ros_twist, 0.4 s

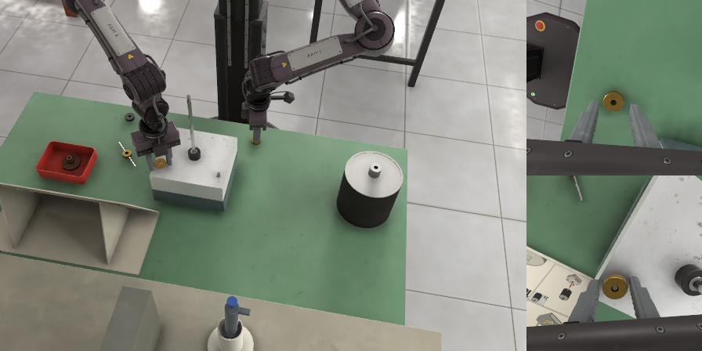R 555 -77 897, 1 0 -100, -57 82 -1, 38. L 319 138 806, -1 -1 -100, 98 21 -1, 38. Base. Camera 1376 309 2025, -59 -8 -80, -18 98 4

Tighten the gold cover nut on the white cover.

right_twist: {linear: {x: 0.000, y: 0.000, z: 0.002}, angular: {x: 0.00, y: 0.00, z: 2.10}}
right_gripper: {position: 0.038}
left_twist: {linear: {x: 0.000, y: 0.000, z: 0.000}, angular: {x: 0.00, y: 0.00, z: 0.00}}
left_gripper: {position: 0.038}
cmd_vel: {linear: {x: 0.000, y: 0.000}, angular: {z: 0.000}}
